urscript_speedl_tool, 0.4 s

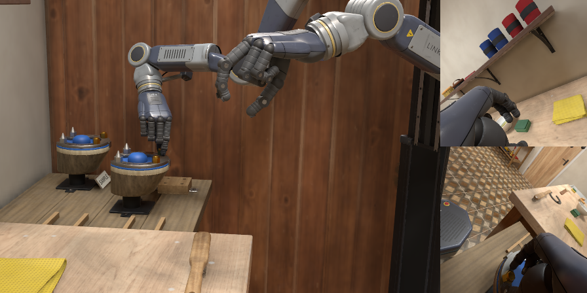R -136 356 1480, 0 100 0, 31 0 -95, 12, tips 15 27 124, 15 66 125, 6 44 74, -10 40 66, -21 39 59. L 31 141 899, -48 87 -13, 82 50 29, 36, tips 15 -21 125, 24 -72 125, 6 -72 125, -10 -40 66, -21 -39 59. Base. Camera 501, 0 23 97, 100 -2 0

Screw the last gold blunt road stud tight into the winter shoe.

speedl(in_tool([0.000, -0.001, -0.001, 0.00, 0.00, -0.21]), a=5) # right
rq_move(223) # right
set_thumb([0.000, 0.000, 0.000]) # right
set_index([0.000, 0.000, 0.000]) # right
set_middle([0.000, 0.000, 0.000]) # right
set_ring([0.000, 0.000, 0.000]) # right
set_little([0.000, 0.000, 0.000]) # right
speedl(in_tool([0.000, 0.000, 0.000, 0.00, 0.00, 0.00]), a=5) # left
rq_move(160) # left
set_thumb([0.000, 0.000, 0.000]) # left
set_index([0.000, 0.000, 0.000]) # left
set_middle([0.000, 0.000, 0.000]) # left
set_ring([0.000, 0.000, 0.000]) # left
set_little([0.000, 0.000, 0.000]) # left
set_base([0.000, 0.000, 0.000])
